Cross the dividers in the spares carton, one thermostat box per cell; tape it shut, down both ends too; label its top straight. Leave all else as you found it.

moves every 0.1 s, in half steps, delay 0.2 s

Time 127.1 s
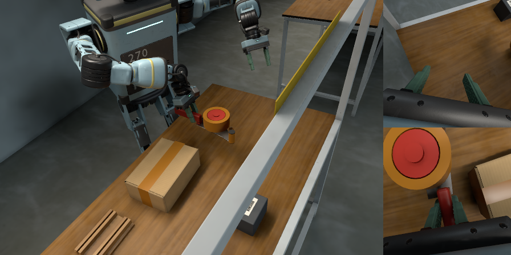C540 R483702498527595481444499417022e408620469 L557680559520584449407500464070e542629663

B525472552
B528470558
B529469560
B528470559
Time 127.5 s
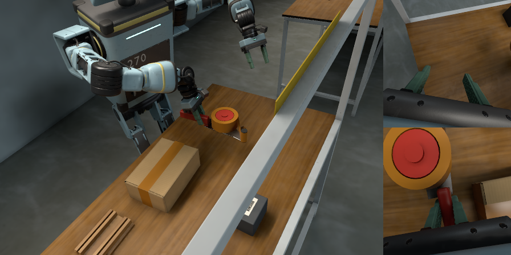C540 R491702493529595485456500410022e418620458 L557680563526584452412500452070e531629665

B526472554
B523476547
B518481537
B511487526
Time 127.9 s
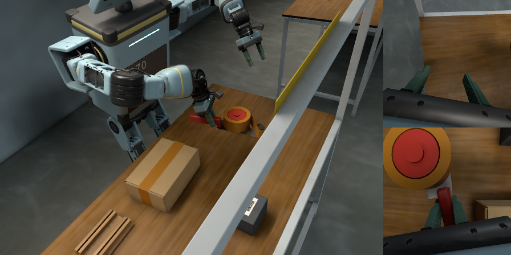C540 R504702489531595491473500404022e442620439 L555680570535584458423500436070e508629665

R501496504 B505494513
hold
hold
hold
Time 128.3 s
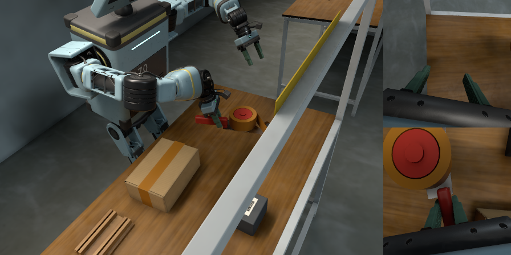C540 R508702489532595493478500402022e448620436 L555680572537584460426500433070e503629665

hold
hold
hold
hold
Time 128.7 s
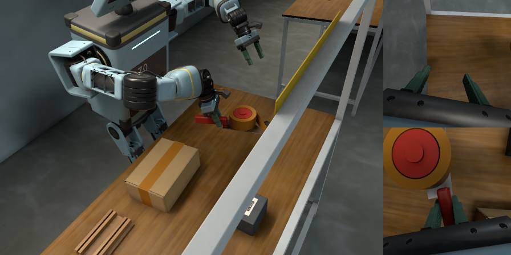C540 R508702489532595493478500402022e448620436 L555680572537584460426500433070e503629665

R500528500
R499562498
R499590498
R502600499
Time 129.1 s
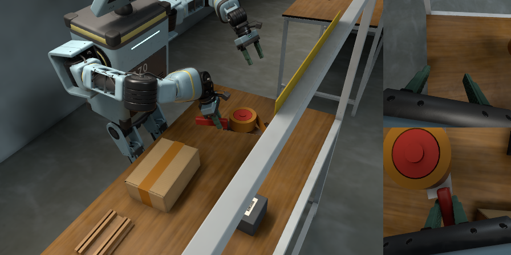C540 R507709489531595492478499402022e449625437 L555680573537584460426500433070e503629665

R498602501
R498590501
R501564502
R501542502
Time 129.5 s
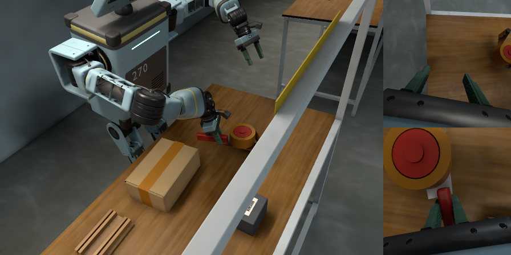C540 R507731489531595492478499402022e451640440 L555680573537584460426500433070e503629665

R500528500
R498524501
R500512500502500499500
R497508500501500502500
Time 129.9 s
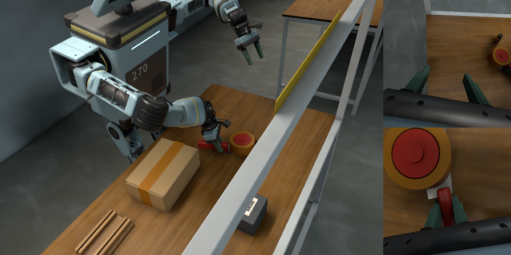C540 R508738489533594492478499402022e451644441 L555680573537584460426500433070e503629665

hold
hold
R497510500502500503523
hold
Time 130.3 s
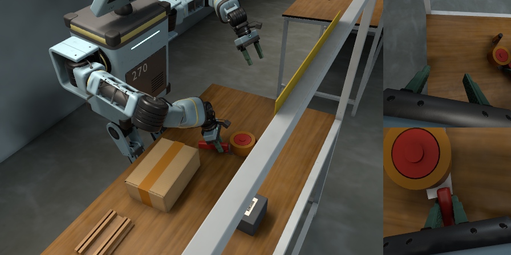C540 R508738489533594492478500402022e451645441 L555680573537584460426500433070e503629665

hold
hold
hold
hold
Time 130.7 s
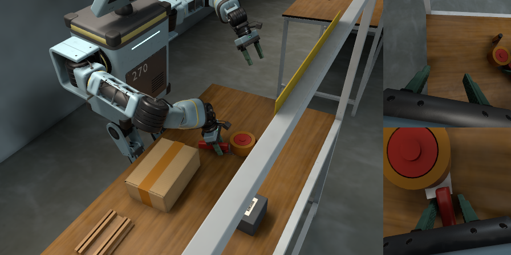C540 R508740489532595493478500402045e451646441 L555680572537584460426500433070e503629665

hold
R500466500498500501483e504470495
R497428500e500444487
R491400502e493428478
R484384502500502500500e486422475
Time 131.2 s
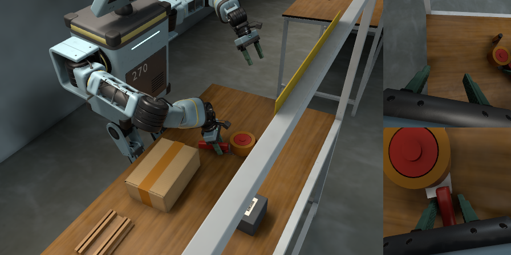C540 R508734489532595493478500402035e451640440 L555680572537584460426500433070e503629665

R482378496503506498500e477420470
R482382483505512494500
R485422458513528485500
R494458434520544474500
